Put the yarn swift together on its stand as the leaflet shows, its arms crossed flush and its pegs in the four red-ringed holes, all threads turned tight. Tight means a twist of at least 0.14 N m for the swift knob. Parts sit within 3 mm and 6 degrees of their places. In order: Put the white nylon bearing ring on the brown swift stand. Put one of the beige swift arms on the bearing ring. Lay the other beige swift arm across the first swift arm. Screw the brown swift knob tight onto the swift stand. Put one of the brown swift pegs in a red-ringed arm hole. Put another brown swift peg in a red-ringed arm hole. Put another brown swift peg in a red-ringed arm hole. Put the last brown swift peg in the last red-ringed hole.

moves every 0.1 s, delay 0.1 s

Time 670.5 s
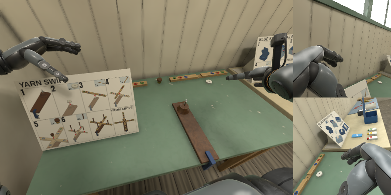C545 R589560337481563575598506520096t517487622i529606624m506607625r482607621e623572235 L439544333581556519491543410096t517513622i529394624m506393625r482393621e399601247 E483545

hold
R500499500 L500499500
R500496500e500496500 L500496500e500496500
R500491500e500491500 L500491500e500491500
R500487500e500487499 L500487500e500487500
R500484499e500483499 L500484500e500484500
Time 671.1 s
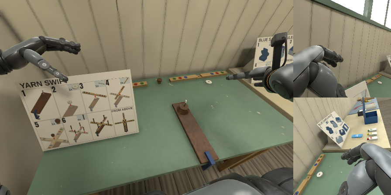C545 R589560338481563575598506520096t517487622i529606624m506607625r482607621e623571235 L439544333581556519491543410096t517513622i529394624m506393625r482393621e398600248 E483545

R500480500e500481501 L500480500e500480500
R500476500e500478502 L500476500e499477501
R500473500e501476503 L500473500e499475503
R500474500e501477502 L500475499e499476502
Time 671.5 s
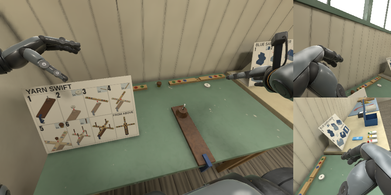C545 R589559337481563575598506520096t517487622i529606624m506607625r482607621e623570236 L439543333581556519491543410096t517513622i529394624m506393625r482393621e398599248 E483545

R500478500e500479501 L500478499e500479500
R500480500e500480499 L500480500e500480499
R500480500e500479499 L500480500e500479500
R500479500e500479500 L500479500e500479500
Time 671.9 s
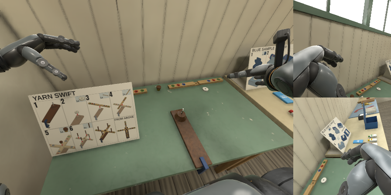C545 R589558338481563575598506521096t517487622i529606624m506607625r482607621e623570236 L439543333580556519491543410096t517513622i529394623m506393625r482393621e398598248 E483545

R500480500e500480500 L500480500e500480500
R500481500e500481499 L500481500e500481500
R500481500e500481499 L500481500e500481500
R500480500e500481500 L500480500e500480500
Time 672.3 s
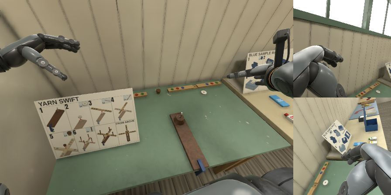C545 R589559338481563575598506520096t517487622i529606624m506607625r482607621e623570236 L439543333580556519491543410096t517513622i529394624m506393625r482393621e398598248 E483545

R500480500e500480499 L500480500e500480499
R500479500e500479500 L499479500e500479500
R500480499e500479500 L500480500e500480500
R500480500e500480500 L500480500e500480500
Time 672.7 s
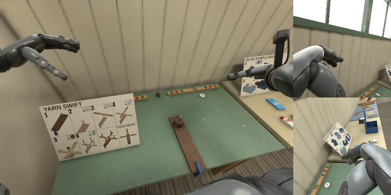C545 R589558338481563575598506520096t517487622i529606624m506607625r482607621e623570236 L439543333580556519491543410096t517513622i529394623m506393625r482393621e398598248 E483545

R500481500e500481500 L500481499e501481499
R500479500e500480500 L500479500e500479500
R500480500e500480500 L500480500e500480500
R500479500e500480500 L500479500e500480500
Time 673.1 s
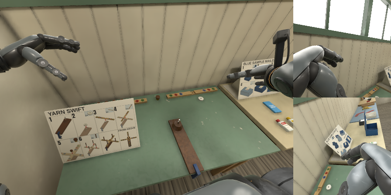C545 R589559337481563575598506520096t517487622i529606624m506607625r482607621e623570236 L439543333580556519491543410096t517513622i529394623m506393625r482393621e398598248 E483545

R500479500e500479500 L500479500e500479500
R500479500e500479500 L500479500e500479500
R500480500e500479499 L500480500e500480499
R500479499e500479500 L500480499e500480500
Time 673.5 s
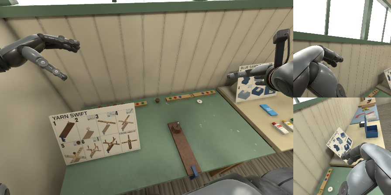C545 R589559338481563575598506520096t517487622i529606624m506607625r482607621e623570236 L439543333580556519491543410096t517513622i529394623m506393625r482393621e398598248 E483545

R499481499e500481500 L500481499e500481500
R500481500e500481500 L500481500e500481500
R500481500e500481500 L500481500e500480500
R500480500e500480500 L500480500e500480500
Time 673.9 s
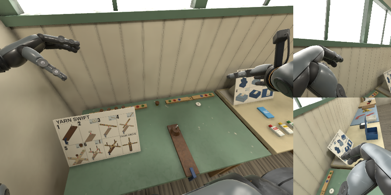C545 R589558337481563575598506520096t517487622i529606624m506607625r482607621e623570236 L439543333581556519491543410096t517513622i529394624m506393625r482393621e398598248 E483545

R500481500e500481500 L500481500e501481500
R500483500e499482498 L500483500e501482499
R500487500e498483496 L500487500e502484497
R500491500e499488497 L500491500e501489497
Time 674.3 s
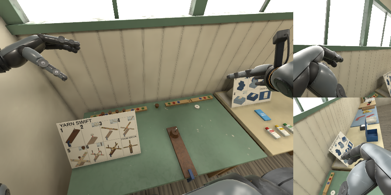C545 R589559337481563575598506520096t517487622i529606624m506607625r482607621e623570235 L439544333580556519491543410096t517513622i529394624m506393625r482393621e398599248 E483545

hold
hold
hold
hold
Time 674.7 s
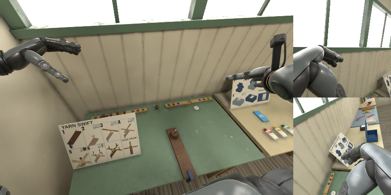C545 R589560338481563575598506520096t517487622i529606624m506607625r482607621e623572235 L439545333581556519491543410096t517513622i529394623m506393625r482393621e399601247 E483545

hold
hold
B500500496
B500500487
L500499500 B500500475
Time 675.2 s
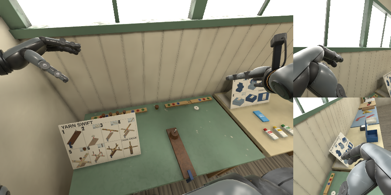C545 R589560338481563575598506520096t517487622i529606624m506607625r482607621e623572234 L439545333581556519491543410096t517513622i529394623m506393625r482393621e399601248 E483545

B500500462
R502500499 L502499500 B500500452
L503499500 B500500443
R502500499e500497497 B500500435
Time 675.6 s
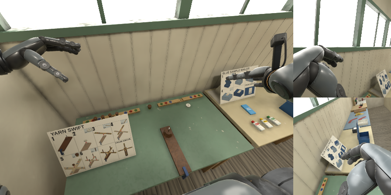C545 R590560337481563575598506520096t517487622i529606624m506607625r482607621e623572232 L439544333581556519491543410096t517513622i529394624m506393625r482393621e399601250 E483545

L501500500 B500500430
L500500500 B500500424
R500499499 B500500421
B500500419
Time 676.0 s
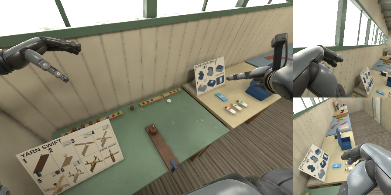C545 R590560337481563575598506520096t517487622i529606624m506607625r482607621e623571230 L439544333581556519491543410096t517513622i529394623m506393625r482393621e400601251 E483545

B500500421
B500500423
B500500428
B500500434
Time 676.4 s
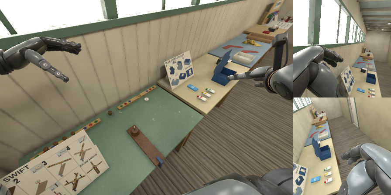C545 R590560337481563575598506520096t517487622i529606623m506607625r482607621e623571231 L439544333580556519491543410096t517513622i529394623m506393625r482393621e399600250 E483545

B500500441
B500500450
R499500500 B500500460
B500500472
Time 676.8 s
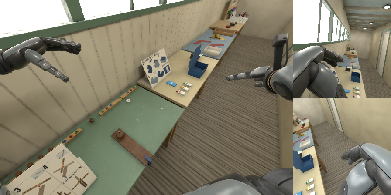C545 R590560337480563575598506521096t517487622i529606623m506607625r482607621e623571232 L439544333580556519491543410096t517513622i529394623m506393625r482393621e399600249 E483545

L498500499 B500500484
R498499501 L497500499 B501500496
B505500509
B511500522
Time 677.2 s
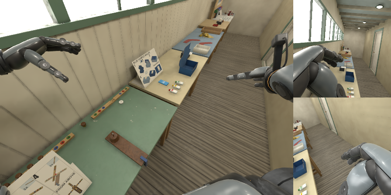C545 R589560338480563575598506521096t517487622i529606623m506607625r482607621e622571236 L439544333580556519491543410096t517513622i529394623m506393625r482393621e398601248 E483545

R498500503 L498501502 B518501537
R497501504 B524501549
R496501505 B529502558
L497501502 B534502566
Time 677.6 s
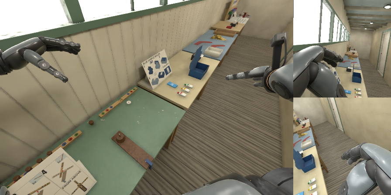C545 R589560338480563575598506521096t517487622i529606623m506607625r482607621e621571240 L439544333580556519491543410096t517513622i529394623m506393625r482393621e397601247 E483545

L497500500 B537503572
B539503574
L498500499 B539503575
B539503574
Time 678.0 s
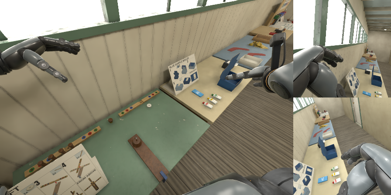C545 R589560338480563575598506521096t517487622i529606623m506607625r482607621e621570241 L438544332580556519491543410096t517513622i529394623m506393625r482393621e397601246 E483545

B537503570
B534502563
B529502555
B524501545
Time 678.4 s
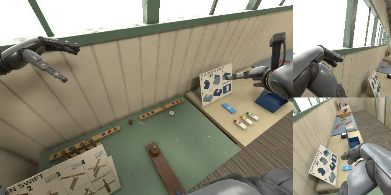C545 R589560338481563575598506520096t517487622i529606623m506607625r482607621e622570238 L438545332581556519491543410096t517513622i529394623m506393625r482393621e398600246 E483545

L502498497 B518501533
R502499496 B511501520
L503499498
R503500496
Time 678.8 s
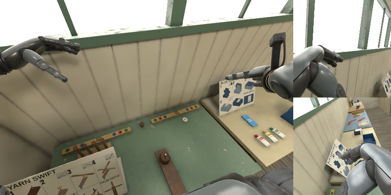C545 R589560337481563575598506520096t517487622i529606623m506607625r482607621e623570234 L439545332581556519491543410096t517513622i529394623m506393625r482393621e399600247 E483545

L503499497
hold
hold
hold
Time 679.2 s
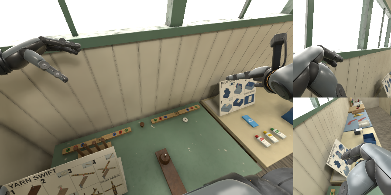C545 R589560338481563575598506520096t517487622i529606623m506607625r482607621e622571235 L439544333580556519491543410096t517513622i529394623m506393625r482393621e398601248 E483545

hold
hold
R501499499
hold
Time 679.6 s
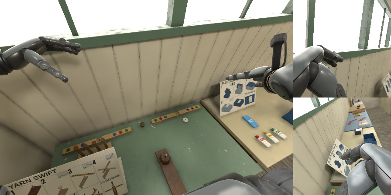C545 R589560337481563575598506520096t517487622i529606623m506607625r482607621e623571234 L439544333581556519491543410096t517513622i529394623m506393625r482393621e399601247 E483545

R500500500 B500500500 E500503
E503521
E506548
E509570
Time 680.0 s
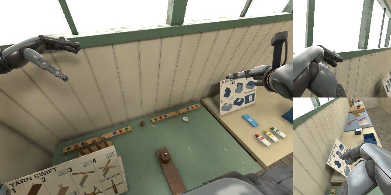C547 R590559337481563575598506520096t517487622i529606623m506607625r482607621e623570234 L439544333581556518490543410096t517513622i529394623m506393625r482393621e399600248 E484547

E509573
E506552
hold
hold
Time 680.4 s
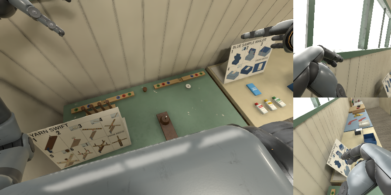C563 R594554338484563576598506516096t517487622i529606623m506607625r482607621e623565234 L443538340581556515487543411096t517513622i529394623m506393625r482393621e399594256 E486563

hold
hold
hold
hold
R499512503495499513500t500502501i500498501m500498500r500498500
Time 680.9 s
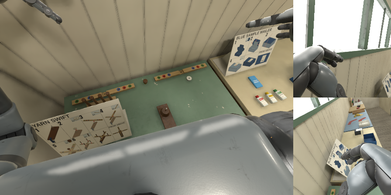C564 R594554339484563576598506516096t517487622i529606623m506607625r482607621e623564234 L443538340581556515487543411096t517513622i529394623m506393625r482393621e399594257 E486564

R498523507490498526500t500507502i499493501m500492500r501492500
R497526509489497531500t500511501i499489501m500488500r501488500
R496523509490496531500t500511501i499488500m500488500r501488500
R494520509491496532500t500512500i499489500m500488500r501488500
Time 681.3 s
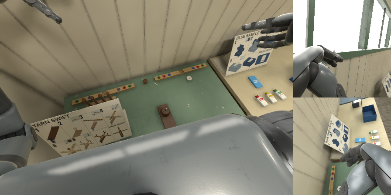C564 R591564342454561565586548516080t517498624i528594625m506595625r483595621e622570237 L443538340581556515487543411096t517513622i529394623m506393625r482393621e399594257 E486564

R492516510493496533500t500511500i499488500m500488500r501488500
R491513511495496533500t500510500i500495500m500495500r500495500
R491511512496497533500t500504500i500495500m500495500r500495500
R493508514497499533500t500503500
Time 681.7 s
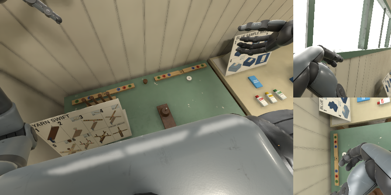C564 R587569346427536558553584514058t517510624i527584625m506585625r484584621e619579241 L443538340581556515487543411096t517513622i529394623m506393625r482393621e399594257 E486564

R495506516498500533500t500506500i500495500
R496505518499501533500t500501500i500499500
R498505520499503533500t500504500i500497500m500497500
R501505521499505533500t500498500i500501500m500499500
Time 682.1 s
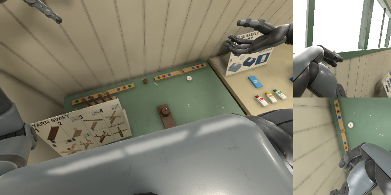C564 R585570354419499559506599511052t517513624i527580625m506582625r484582621e612590246 L443538340581556515487543411096t517513622i529394623m506393625r482393621e399594257 E486564

R504506522499507532500
R506507523499509532500i500502500m500501500
R509509524498510532500
R511513525497511531500e471526512
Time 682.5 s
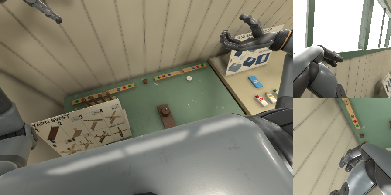C564 R588572364436464568460591511054t517511624i527581625m506582625r484582621e602601251 L443538340581556515487543411096t517513622i529394623m506393625r482393621e399594257 E486564

R512515524496512530500e469524511
R513518524494513530500
R514521523493514530500
R515525522492515529500
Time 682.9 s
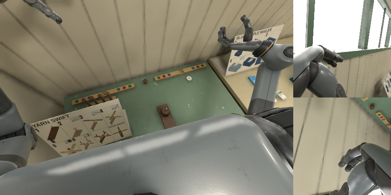C564 R594579374466450579430570514054t517511624i527582625m506582625r484582621e593608255 L443538340581556515487543411096t517513622i529394623m506393625r482393621e399594257 E486564

R516527520492515529500
R516530518491515529500
R515532517490514528500
R513535515489514528500
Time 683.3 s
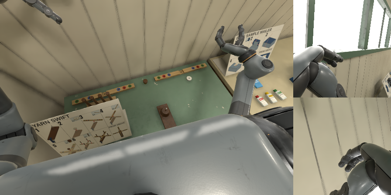C564 R603593384510457590409533526054t517511624i527582625m506582625r484582621e579615258 L443538340581556515487543411096t517513622i529394623m506393625r482393621e399594257 E486564

R512536513489514528500
R511538511489515529500e482506500
R509539510489514529500e485504499
R507541507489514528500
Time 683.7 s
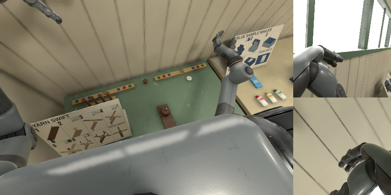C564 R608610389542483589410500543054t517511624i527582625m506582625r484582621e571618259 L443538340581556515487543411096t517513622i529394623m506393625r482393621e399594257 E486564

R505541505489514528500
R503540504489514529500
R500540504489513529500
R496539503490513529500
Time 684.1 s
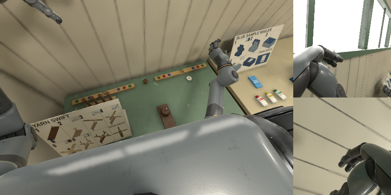C564 R610627391558515580424475560054t517511624i527582625m506582625r484582621e566619259 L443538340581556515487543411096t517513622i529394623m506393625r482393621e399594257 E486564

R493539501490513529500
R490538501490514529500
R488537502491513529500
R484535502491513529500
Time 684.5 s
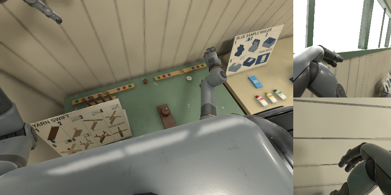C564 R606648391557555561457457579054t517511624i527582625m506582625r484582621e565619260 L443538340581556515487543411096t517513622i529394623m506393625r482393621e399594257 E486564

R481534502491514529500e523495503
R478534501490514529500e518495507
R476533502490514528500e508497512
R474532501489515527500e498498516
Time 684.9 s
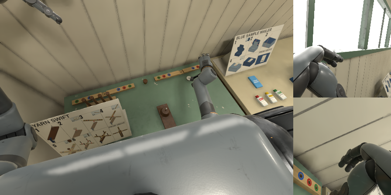C564 R597663391538583540494459591054t517511624i527582625m506582625r484582621e571617263 L443538340581556515487543411096t517513622i529394623m506393625r482393621e399594257 E486564

R475532500488516527500e490499518
R478531498487517525500
R482530495486517521500
R490526493487517517500e491497518
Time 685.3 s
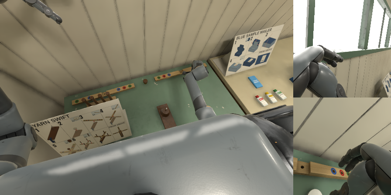C564 R587677389512598516530481594054t517511624i527582625m506582625r484582621e566616271 L443538340581556515487543411096t517513622i529394623m506393625r482393621e399594257 E486564

R497521492489515512500
R500512494493509507500
hold
hold
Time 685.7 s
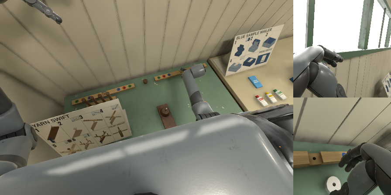C564 R585684386502600505544495589054t517511624i527582625m506582625r484582621e564616275 L443538340581556515487543411096t517513622i529394623m506393625r482393621e399594257 E486564

hold
hold
R501500500
R502500501
hold
